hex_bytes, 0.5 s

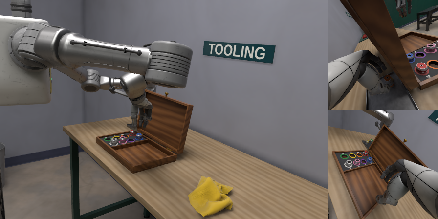R -82 358 1042, -3 100 3, 39 -1 92, 52, tips 13 17 134, 25 85 136, 7 85 136, -10 44 71. L -34 471 1406, -11 96 -26, -62 13 77, 43, tips 14 -21 134, 26 -80 135, 7 -80 135, -11 -43 71. Base. Camera 534, 2 26 97, 100 -7 0

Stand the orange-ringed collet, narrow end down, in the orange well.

A39A7E50465CBBA89372C800800800800800800800800800800800800801803912800800800F0B81378D80280287E803800886801800800800800800800
